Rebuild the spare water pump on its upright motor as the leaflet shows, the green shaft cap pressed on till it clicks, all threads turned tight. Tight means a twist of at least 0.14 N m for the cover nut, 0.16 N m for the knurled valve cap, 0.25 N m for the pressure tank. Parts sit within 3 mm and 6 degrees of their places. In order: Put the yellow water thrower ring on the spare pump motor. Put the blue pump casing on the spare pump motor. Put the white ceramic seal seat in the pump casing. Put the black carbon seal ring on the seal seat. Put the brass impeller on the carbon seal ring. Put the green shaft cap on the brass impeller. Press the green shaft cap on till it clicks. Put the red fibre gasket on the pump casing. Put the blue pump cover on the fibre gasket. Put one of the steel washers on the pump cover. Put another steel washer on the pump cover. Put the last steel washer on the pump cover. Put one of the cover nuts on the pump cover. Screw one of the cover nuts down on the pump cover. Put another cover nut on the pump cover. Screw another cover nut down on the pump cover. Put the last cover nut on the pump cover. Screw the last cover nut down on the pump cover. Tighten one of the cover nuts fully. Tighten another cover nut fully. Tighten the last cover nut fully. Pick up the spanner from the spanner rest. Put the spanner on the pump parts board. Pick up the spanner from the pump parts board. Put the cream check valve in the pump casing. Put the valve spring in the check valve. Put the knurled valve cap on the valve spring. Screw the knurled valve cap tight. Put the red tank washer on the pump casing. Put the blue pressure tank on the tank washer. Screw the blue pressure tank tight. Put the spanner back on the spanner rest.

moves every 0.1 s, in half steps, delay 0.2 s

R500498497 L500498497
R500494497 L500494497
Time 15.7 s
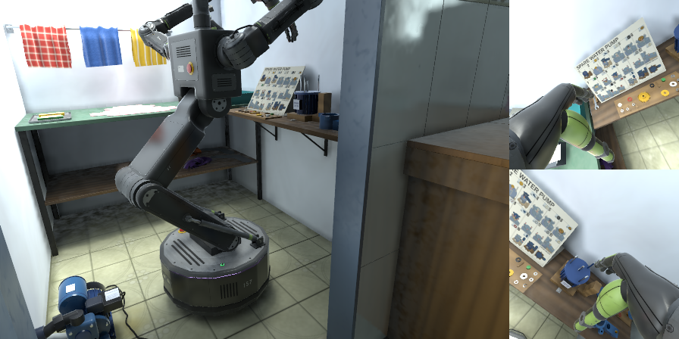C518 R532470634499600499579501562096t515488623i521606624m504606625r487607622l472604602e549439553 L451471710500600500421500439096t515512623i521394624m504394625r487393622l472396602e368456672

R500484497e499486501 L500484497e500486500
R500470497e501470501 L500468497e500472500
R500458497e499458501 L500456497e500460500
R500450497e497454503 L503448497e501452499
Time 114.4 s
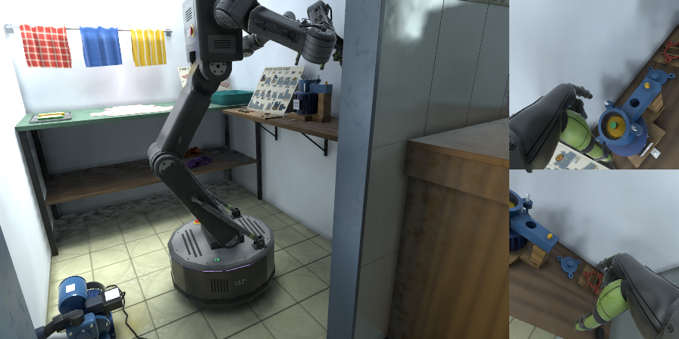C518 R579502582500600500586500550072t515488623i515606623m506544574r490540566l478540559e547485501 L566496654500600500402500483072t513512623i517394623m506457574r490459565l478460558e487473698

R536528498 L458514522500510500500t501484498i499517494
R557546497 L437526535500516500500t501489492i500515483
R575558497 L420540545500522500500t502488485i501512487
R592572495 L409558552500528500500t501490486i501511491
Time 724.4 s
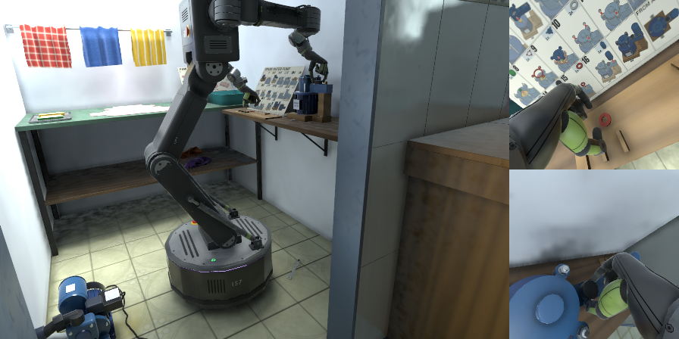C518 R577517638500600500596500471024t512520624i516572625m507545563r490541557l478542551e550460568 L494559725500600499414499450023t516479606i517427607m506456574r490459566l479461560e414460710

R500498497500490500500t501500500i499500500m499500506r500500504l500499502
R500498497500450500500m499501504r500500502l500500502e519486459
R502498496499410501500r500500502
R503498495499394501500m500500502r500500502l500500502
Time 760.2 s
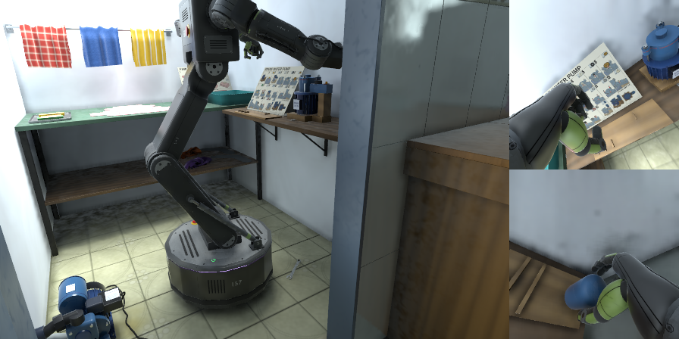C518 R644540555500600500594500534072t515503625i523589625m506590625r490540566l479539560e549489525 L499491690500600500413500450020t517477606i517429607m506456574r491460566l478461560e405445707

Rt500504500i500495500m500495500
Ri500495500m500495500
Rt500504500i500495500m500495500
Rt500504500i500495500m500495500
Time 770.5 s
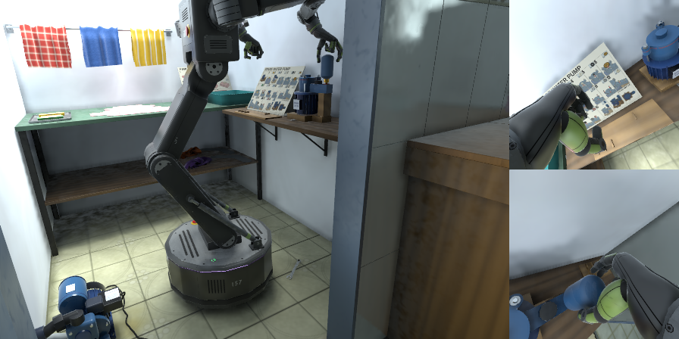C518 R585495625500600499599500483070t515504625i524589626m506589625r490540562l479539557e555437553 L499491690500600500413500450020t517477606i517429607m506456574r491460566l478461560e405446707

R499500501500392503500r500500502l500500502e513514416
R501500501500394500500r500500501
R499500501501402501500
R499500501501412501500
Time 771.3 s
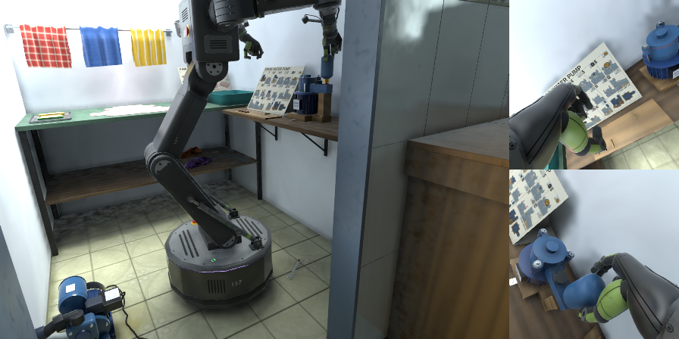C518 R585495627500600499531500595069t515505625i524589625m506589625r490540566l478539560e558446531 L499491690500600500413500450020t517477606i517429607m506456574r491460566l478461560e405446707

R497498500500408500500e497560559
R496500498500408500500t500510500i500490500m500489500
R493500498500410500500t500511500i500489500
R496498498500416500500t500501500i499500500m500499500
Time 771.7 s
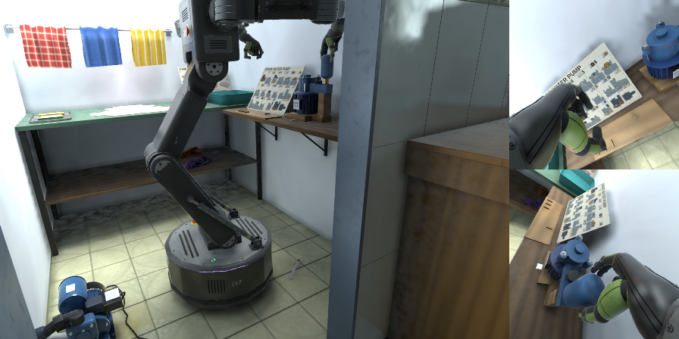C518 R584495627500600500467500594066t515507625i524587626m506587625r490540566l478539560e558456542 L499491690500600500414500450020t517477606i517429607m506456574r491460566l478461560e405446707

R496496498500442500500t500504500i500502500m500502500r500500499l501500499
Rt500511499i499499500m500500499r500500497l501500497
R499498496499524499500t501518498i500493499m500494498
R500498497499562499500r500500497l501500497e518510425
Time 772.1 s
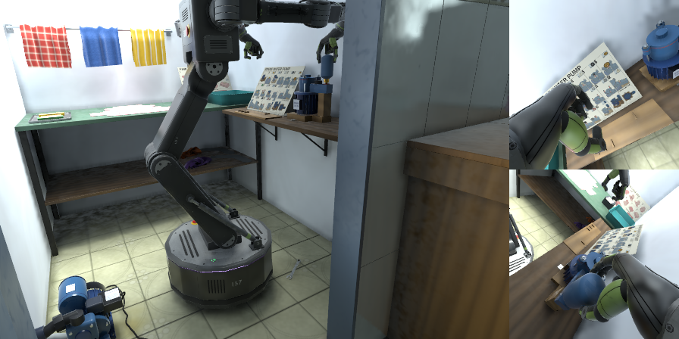C518 R584495627499600500432499573059t516509625i524583626m506583625r490540565l479539559e555455556 L499491691500600500414500450020t517477606i517429607m506456574r491460566l478461560e405446707

R499496499501582499500t502521497i500491499m500491499r500500497l500500498
R497496500501592499500t503520497i499490499m500492499l500500498
R497496500501596499500i499489499r500500497l500500498
R497496500501592499500t503520497r500500497l500501498e503470441
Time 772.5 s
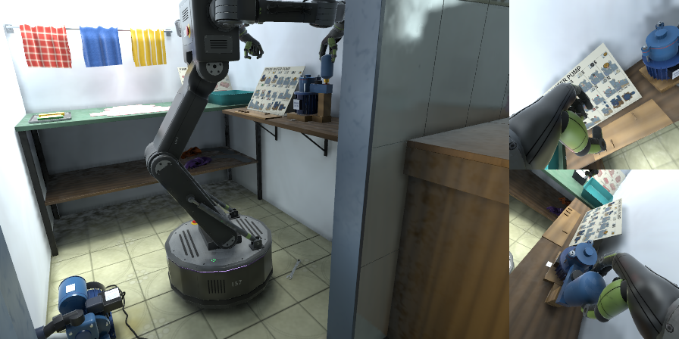C518 R585495626500600499478501598050t514513624i524580625m506577624r491540561l479539555e558456539 L499490690500600500413500450020t517477606i517429607m506456574r491460566l478461560e405445707

R497496500504590499500l500501498
R499496499504590499500t504521497r500501498l500501498e501478486
R499496499503590497500
R499496501501594499500
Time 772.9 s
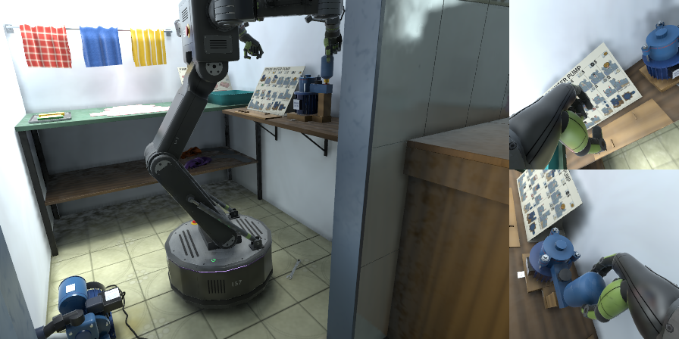C518 R585495626499600499543501590050t513513624i524579625m506576624r491540558l479540553e559451530 L499491690500600500413500450020t517477606i517429607m506456574r491460566l478461560e405446707

R499496501501600499500t505521497r499501499l500501499
R500496500503606497500
R500496500502610496500e491484583
R500494500502610496500t506520497i499492499m500495499r500501499
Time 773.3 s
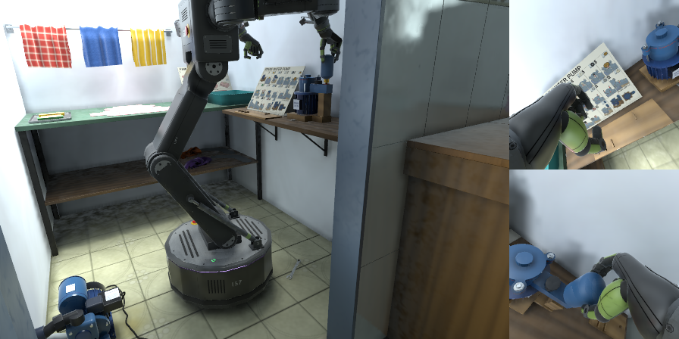C518 R585495625499600500592501539050t513512624i524578625m506576624r490541557l478541552e558448539 L499490690500600500413500450020t517477606i517429607m506456574r491460566l478461560e405446707

R500494500502610496500e479494599
R500496500502610496500e470484605
R499496499502610496500e460466603
R500494500502608496500
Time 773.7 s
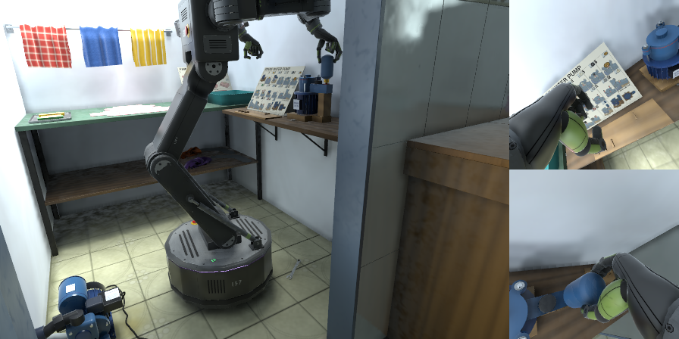C518 R584495625499600500592501461050t513512624i524578625m506576624r490542556l478542551e554446558 L499490690500600500414500450020t517477606i517429607m506456574r491460566l478461560e405445707

R501494499502598496500i499492499m500496499r500501499e455502594
R501496499500588497500t507519498m500495499e445494589
R503494497499568496500
R503492497500536494500
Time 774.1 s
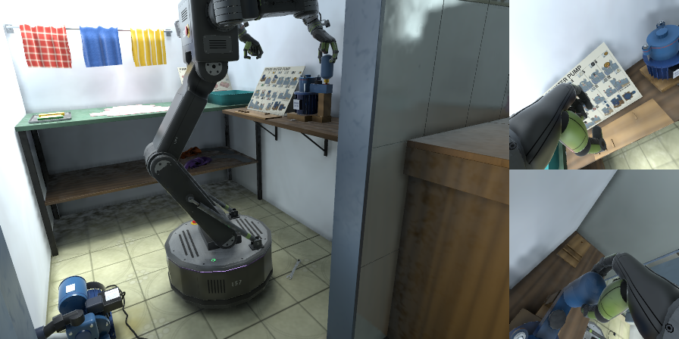C518 R583496625498600500544500410050t513513624i524579625m506577624r490543556l478542551e545444577 L499491691500600500414500450020t517477606i517429607m506456574r491460566l478461560e406446707

hold
hold
hold
R504494496500504497500t503510499i499494499m500496499
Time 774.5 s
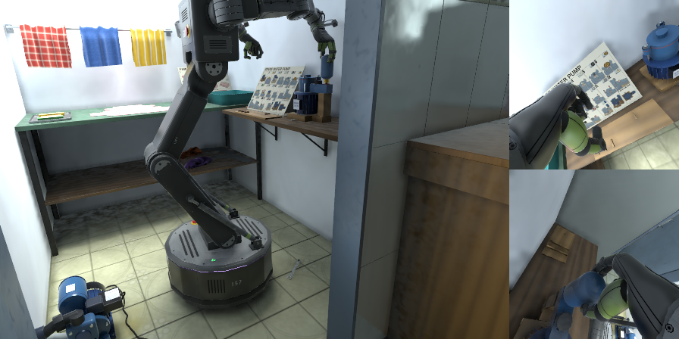C518 R583495626499600500530500405050t515513624i524580625m506577625r490543556l478541551e541444582 L499491690500600500414500450020t517477606i517429607m506456574r491460566l478461560e406446707

R504494496500500497500t500501500i500499500m500499500
R504494496500472497500t500498500i500502500m500502500
R506494495500442497500t500496500i500504500m500504500
R506496495502422496500t500492500i500509500m500510500r500499502l500499502
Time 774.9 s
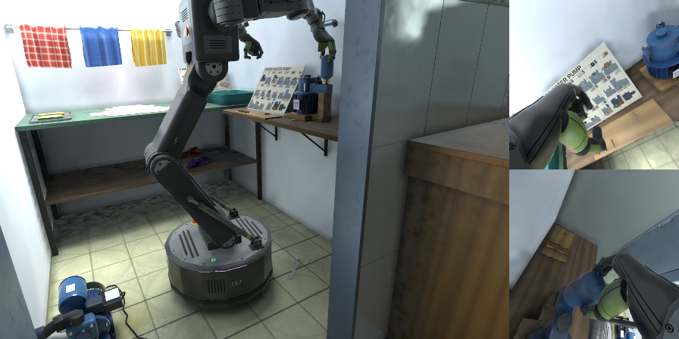C518 R583495626498600499536500407053t515512624i523581625m506578625r490543556l478541551e543443580 L499491690500600500413500450020t517477606i517429607m506456574r491460566l478461560e406446707

R504498496501408499500t500492500i500507500m500510500r500499504
R503496497500396500500t500495500i500504500m500507500r500497504l501498505
R501498499500392500500t500499500m501502500r500499505l500499504
R501498499500392500500t500501500
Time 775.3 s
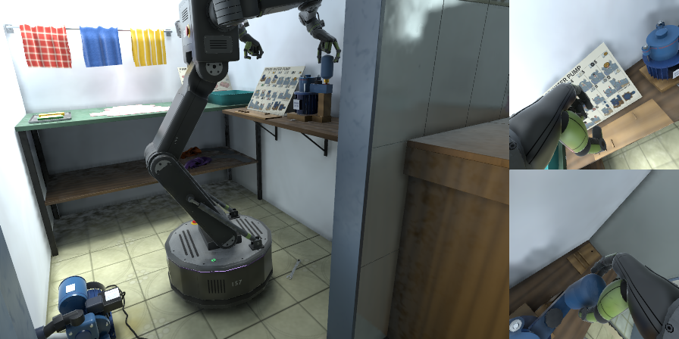C518 R584495625500600500586500449070t515504624i523589625m506589625r490541559l478540554e551437563 L499491690500600500413500450020t517477606i517429607m506456574r491460566l478461560e405446707

R500498500500392500500r500500503l500500502
R501498501500392500500r500500502
R500500500500392503500r500500502l501500502
R500500500500396503500r500500502
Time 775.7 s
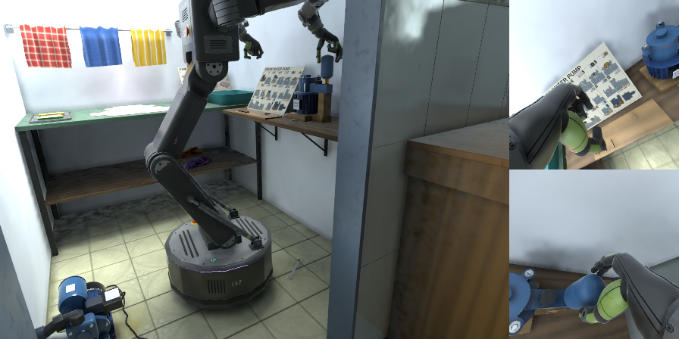C518 R584495626500600500596500527069t515505624i523589625m507589625r490540563l478539557e557437542 L499491690500600500413500450020t517477606i517429607m506456574r491460566l478461560e405446707

R500498500501406501500r500500502e505524452
R501498501503412500500l500500501
R499498501501416501500
R499500501501420501500
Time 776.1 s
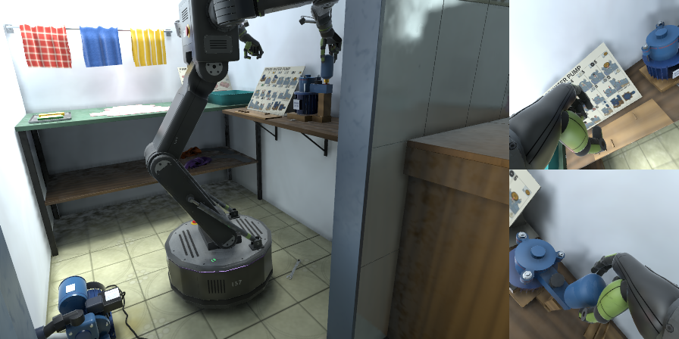C518 R584495627500600500555500584069t515505624i523589625m507589625r490540565l479540559e558443531 L499491690500600500413500450020t517477606i517429607m506456574r491460566l478461560e405446707

R499500501501420501500
R497498500500414500500e502556541 Le501504501
R496498498500408500500t500501500i500499500m500499500e498554564
R495500497500408500500t500511500i500488500m500489500
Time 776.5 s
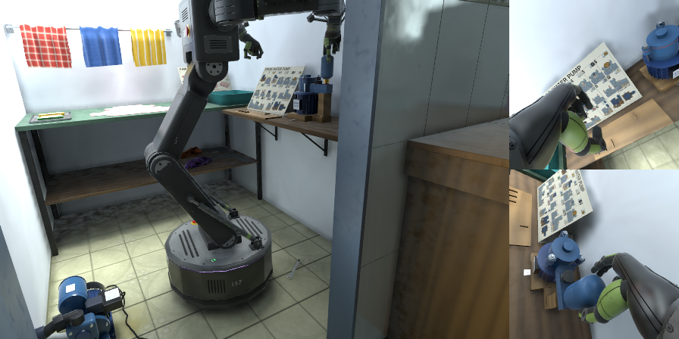C518 R584494627500600500497500600069t515505624i523589625m507589625r490540566l478539559e559452535 L499491690500600500414500450020t517477606i517429607m506456574r491460566l478461560e405446707

R496498498500412500500t501505500i500497500m500497500
R496498498500420500500t500499500i500496500m500496500
R494498500500448500500t500501500i500499500m500499500
R496498498499484499500t499509500i500494500m499495500r500500499l500500499
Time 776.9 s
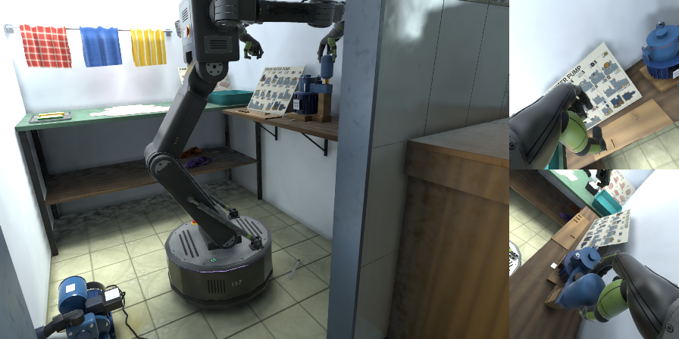C518 R584495627499600501438499579061t516508625i523583625m507583625r490540566l478539559e556455553 L499491690500600500413500450020t517477606i517429607m506456574r491460566l478461560e405446707

R502498496497530497500t500518499i500491499m499492499r500500497l500500497
R502498496499568499500t500522498i499491499m500491498l501500497
R499498496501586499500r500500497e518506406
R497496497501592499500t503521498i499490499m500493499r500500497l501501498
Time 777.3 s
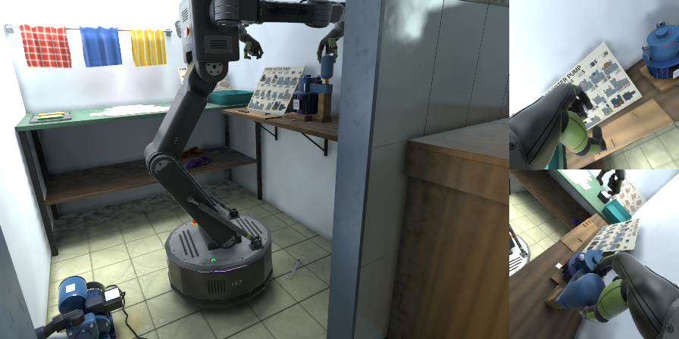C518 R584495627500600499451501587051t513511625i524578625m506576624r490540563l479540557e557456548 L499491690500600500413500450020t517477606i517429607m506456574r491460566l478461560e405446707

R499496499501594499500t504520498l500500498
R497496500504594499500i499489499r500500497l500500498
R497498500504590499500t505519497r500500497l500500498
R499498499503590500500t505518498i499491499m500495499l500501498
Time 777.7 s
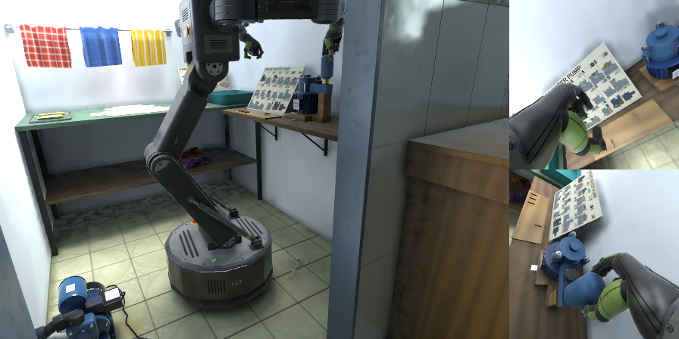C518 R585495627500600499516501599050t512511625i524577625m506576625r490540560l479540555e559454532 L499491690500600500413500450020t517477606i517429607m506456574r491460566l478461560e405446707

R499496499501590499500t506516498i499492499r500501498l500501498
R496496498501594499500t505515499m500496499l500501498
R496496498501602499500t504514499i499493499r499501498
R496496498501608499500t504515499r499501499l500501499
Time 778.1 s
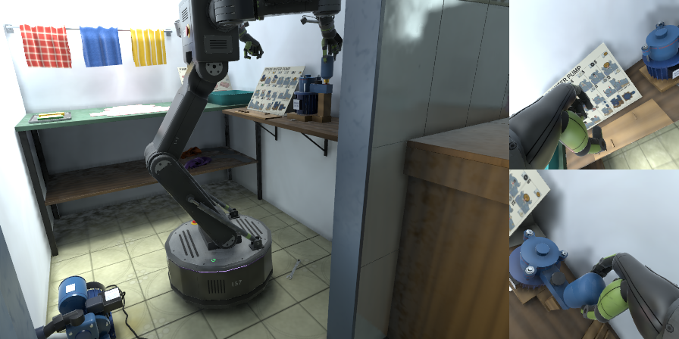C518 R585495626499600500573501568051t514511624i524577626m506575625r491541558l478541552e559449533 L499491690500600500413500450020t517477606i517429607m506456574r491460566l478461560e405446707

R496496498502610496500i499492499
R497496500502610496500t504517498r500502499e483488598
R497496500500610497500i499491499m500495499
R494496500500610497500t505517498e467484604
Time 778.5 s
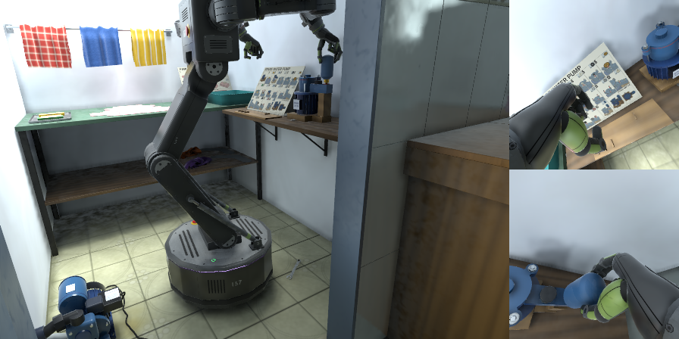C518 R584495625499600500600501496051t513511624i523577626m506576625r490542556l478542551e557446549 L499491690500600500413500450020t517477606i517429607m506456574r491460566l478461560e405446707

R496496498500610497500e459474604
R497494500500606497500t505515499
R497494500500594497500e451502589
R496496498500586497500t505513499i499491499m500495499e444494588
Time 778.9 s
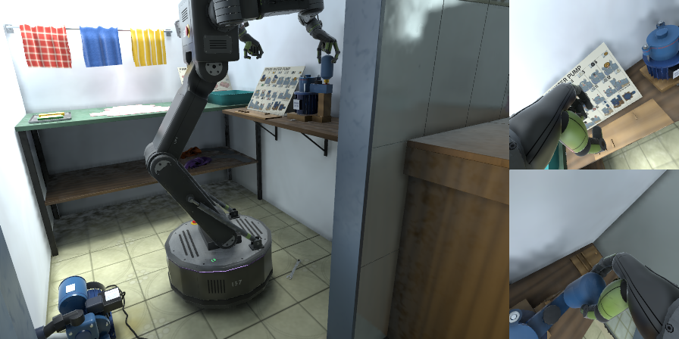C518 R583495625499600499567500426051t514512624i523578626m506576625r490543556l478542551e549444570 L499491690500600500414500450020t517477606i517429607m506456574r491460566l478461560e405446707

R499494499502562496500
R501494499502528496500t503512499
Rt502512499
hold
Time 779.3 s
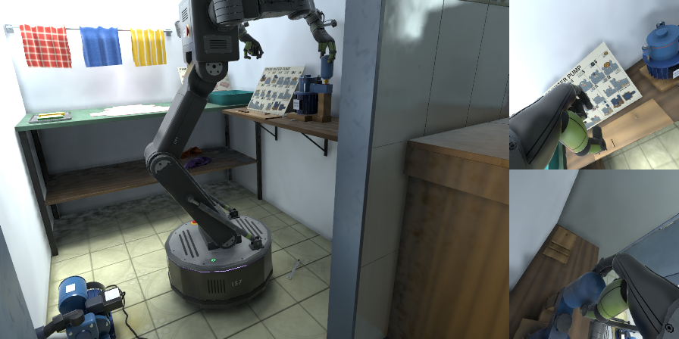C518 R583496625499600499530500405051t515512625i523579626m505576625r490543556l478542551e542444582 L499491690500600500414500450020t517477606i517429607m506456574r491460566l478461560e406446707

Ri500491499
R500494497501502499500t501505499i500496499m500498499
R500494497501504499500t500499500i500501500m500501500
R502496496500484497500t500497500i499502500m500502500
R502496496500452497500t501496500i500504500m500504500
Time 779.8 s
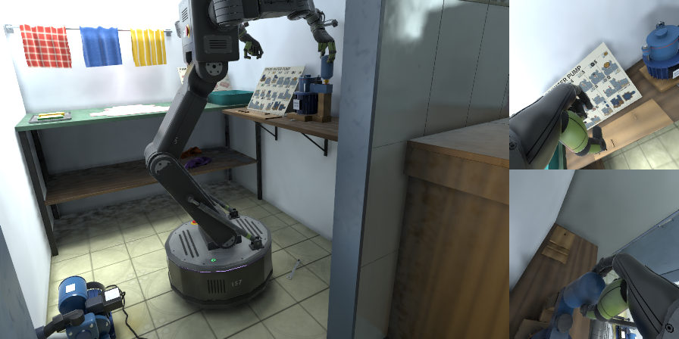C518 R583495625499600500529500404052t515511624i524579626m505577625r490543556l478542551e541444582 L499491690500600500413500450020t517477606i517429607m506456574r491460566l478461560e406446707

R502496496500428500500t501492500i500509500m500511500r500498502l500499502
R503496497500412500500t500495500m501512500r500499504l501498503
R503498497500402500500t500498500i500505500m501507500r500498507l501498506
R503498497500396500500l500500504
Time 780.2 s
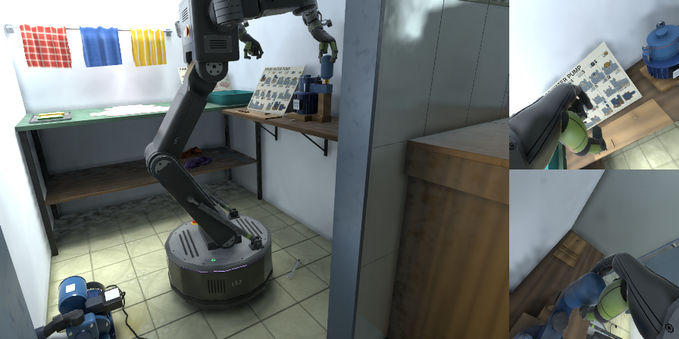C518 R583495625500600500563500422065t515506624i523586626m505585625r490542557l478541552e549439569 L499491690500600500414500450020t517477606i517429607m506456574r491460566l478461560e405446707

R501498499499392501500r500500504l500500503
R500498500499392501500m500499500r500500502l500500502
R500500500500392500500r500500502
R500500500501392501500
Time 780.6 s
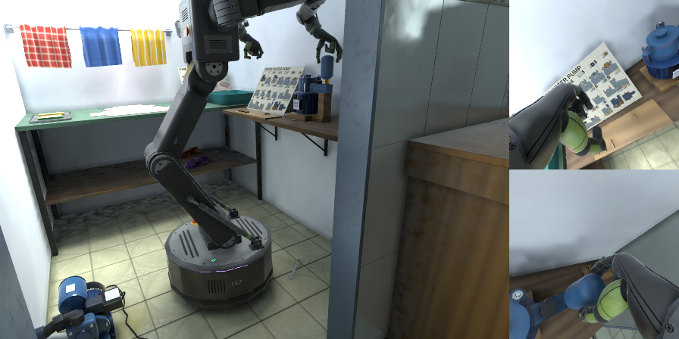C518 R584495626500600499599500489069t515505624i523589626m506589625r490541563l478540557e555436550 L499491690500600500413500450020t517477606i517429607m506456574r491460566l478461560e405446707

R500500500500392503500r500500502l500500501
R500498500501400501500r500499501e506520444
R501498501501410501500
R500498503501416501500l501499501
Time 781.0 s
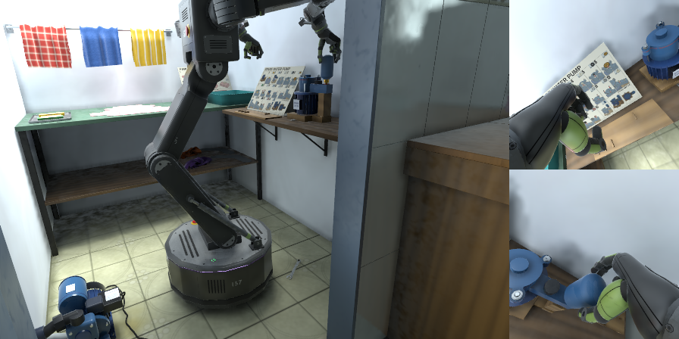C518 R584495626500600499577501563069t515505624i523589626m506588625r490541565l478540559e558441533 L499491690500600500413500450020t517477606i517429607m506456574r491460566l478461560e405446707

R499500501501420501500
R497498500501420501500
R497498500500416500500e503552530
R496498501500410500500e498562555
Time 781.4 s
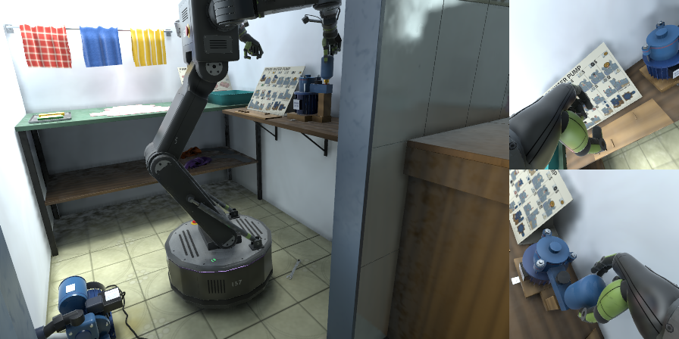C518 R584495627500600500519500598069t515505624i523589626m506588625r490540566l479539560e559448531 L499491690500600500414500450020t517477606i517429607m506456574r491460566l478461560e405446707

R496500498500408500500t500508500i500494500m500492500
R495500497500408500500t500511500i500490500m500489500
R495498497500412500500t500501500i500490500m500495500
R494496500500436500500t499498500i500497500m500495500
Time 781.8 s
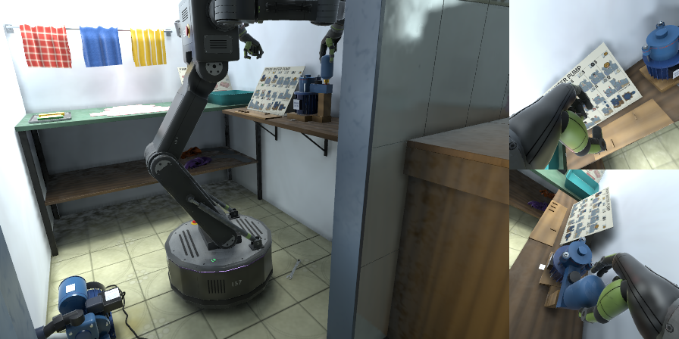C518 R584495627500600500463500593063t515507624i523586626m506585626r490540566l479539560e558456545 L499491690500600500413500450020t517477606i517429607m506456574r491460566l478461560e405446707

R496496501499470499500t499501500m500499500
R500498497497516497500t499509500i500499499m500496499r500500499l500500499
R502498496499558499500t500517499i500495499m500494498r500500497l500500497
R502498493501582499500t501523498i500492499m500492498
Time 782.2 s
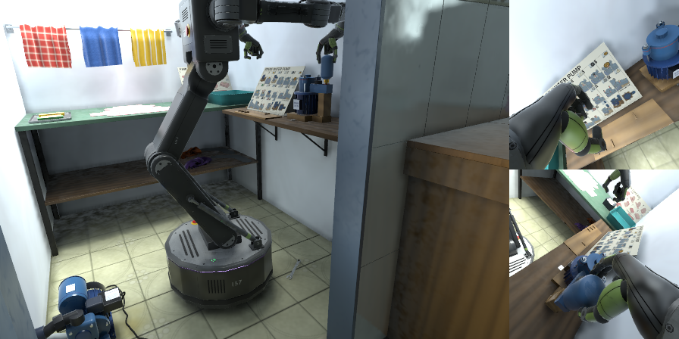C518 R583495628499600500432500574059t516505624i523580626m506578626r490540566l479539560e556455554 L499491691500600500414500450020t517477606i517429607m506456574r491460566l478461560e405446707

R499498496501592499500r500500497l501500497e512496409
R496498498501594499500t503521498i499490499m500491499r500500497l501501497
R496498498501592499500m500491498
R497498500503590500500t504520498r500500497l500500498
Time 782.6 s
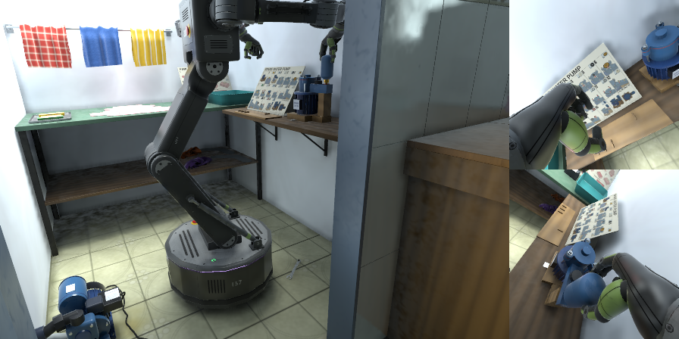C518 R585495627500600499486501599051t513511624i524578625m506576625r490540562l479539556e559455535 L499490690500600500413500450020t517477606i517429607m506456574r491460566l478461560e405446707

R499498499503588500500t506520498r500500497l500500498
R497498497501588499500
R496498498501590499500t506519498i500492499m500492498r500501498l500501498
R496498498501596499500t505518498
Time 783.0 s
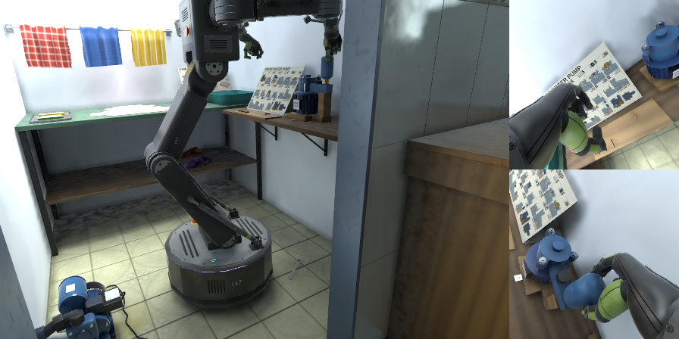C518 R585495626499600500549500587050t512511624i523577625m506575625r490540559l479540553e559450531 L499491690500600500413500450020t517477606i517429607m506456574r491460566l478461560e405446707

R496496498500604497500
R496496498500608497500t505517498i499492499m500493498r499501499l500501499
R494496500500610497500
R494496500500610497500
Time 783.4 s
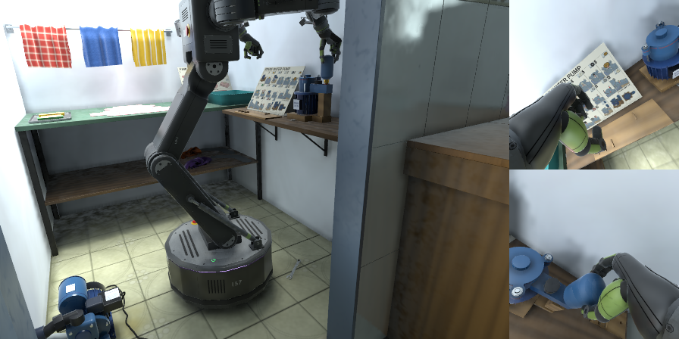C518 R585495625499600500597501524051t512511624i524577625m506575625r490541557l479541552e558447542 L499491690500600500413500450020t517477606i517429607m506456574r491460566l478461560e405446707

R494496500500610497500r500502499e472492603
R494496500500610497500t505516499i499492499e460466603
R494496500500608497500
R496494501500602497500t505515499e449498594
